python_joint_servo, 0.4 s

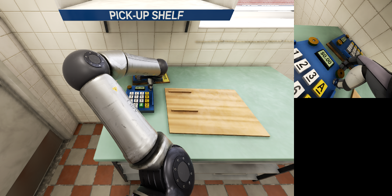R joints 129 8 -83 115 97 -51 -72, 268 -559 40, 6 4 -100, 47 -88 -1, 33, tips 12 16 104, 20 62 105, 5 62 105, -8 34 55. Torso joints 583. Base. Head -67 45. Camera 82 -77 459, 28 -65 -70, -92 -39 0
arm.servo_j([2.249, 0.137, -1.457, 2.001, 1.695, -0.883, -1.250])
arm.gripper.move(0.033)
arm.move_thumb(0.012, 0.016, 0.104)
arm.move_index(0.020, 0.062, 0.105)
arm.move_middle(0.005, 0.062, 0.105)
arm.move_ring(-0.008, 0.034, 0.055)
torso.move(0.583)
base.move(0.000, 0.000, 0.000)
head.move(-1.168, 0.778)

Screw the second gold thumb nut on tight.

arm.servo_j([2.393, 0.396, -1.474, 1.749, 1.495, -1.274, -1.916])
